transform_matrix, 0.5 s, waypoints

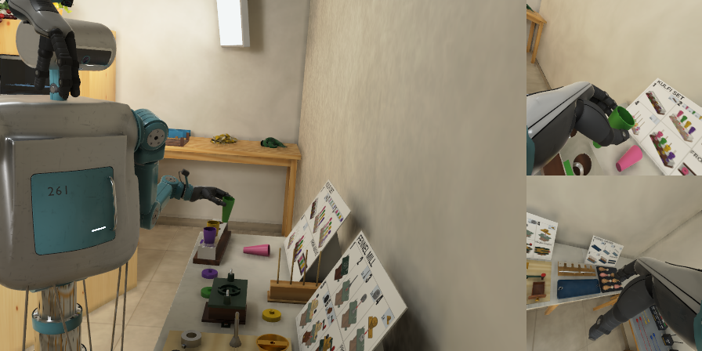R 438 -177 611, 0 0 -100, 100 0 0, 96, tips 15 -12 123, 21 106 124, 4 106 125. L -96 671 165, 92 28 -28, 31 -95 3, 35, tips 15 -20 124, 22 -72 125, 4 -70 125. Base. Camera 1221 -502 662, -68 70 -21, 70 71 7
right matrix: -0.001 1.000 -0.003 0.438 1.000 0.001 0.000 -0.177 0.000 -0.003 -1.000 0.611; gripper: 0.096; thumb: 0.015 -0.012 0.123; index: 0.021 0.106 0.124; middle: 0.004 0.106 0.125
left matrix: 0.260 0.306 0.916 -0.096 0.118 -0.951 0.285 0.671 0.958 0.034 -0.283 0.165; gripper: 0.035; thumb: 0.015 -0.020 0.124; index: 0.022 -0.072 0.125; middle: 0.004 -0.070 0.125
base: 0.000 0.000 0.000

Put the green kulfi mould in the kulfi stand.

right matrix: -0.001 1.000 0.000 0.438 1.000 0.001 -0.001 -0.177 -0.001 0.000 -1.000 0.611
left matrix: 0.146 0.260 0.955 -0.117 0.041 -0.966 0.257 0.638 0.988 0.001 -0.151 0.153; gripper: 0.021; thumb: 0.017 -0.042 0.119; index: 0.021 -0.056 0.122; middle: 0.004 -0.063 0.123
